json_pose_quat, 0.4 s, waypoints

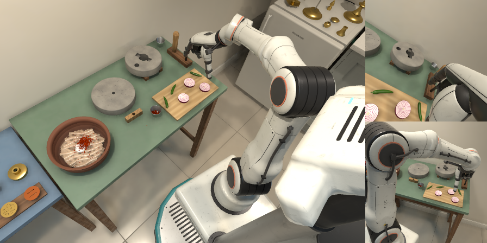R 583 -175 131, -1 0 -100, 100 9 -1, 99, tips 21 -15 175, 22 148 176, 9 61 106, -14 57 94, -31 55 85. Base. Camera 8 381 886, 39 -37 -84, -55 -83 11
{"arm": {"position": [0.583, -0.175, 0.131], "rotation": [0.005, -0.673, -0.740, 0.003], "gripper": 0.099, "thumb": [0.021, -0.015, 0.175], "index": [0.022, 0.148, 0.176], "middle": [0.009, 0.061, 0.106], "ring": [-0.014, 0.057, 0.094], "little": [-0.031, 0.055, 0.085]}, "base": [0.000, 0.000, 0.000]}

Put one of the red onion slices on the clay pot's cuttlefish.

{"arm": {"position": [0.583, -0.175, 0.077], "thumb": [0.021, -0.016, 0.176], "index": [0.022, 0.149, 0.177], "little": [-0.030, 0.055, 0.084]}}
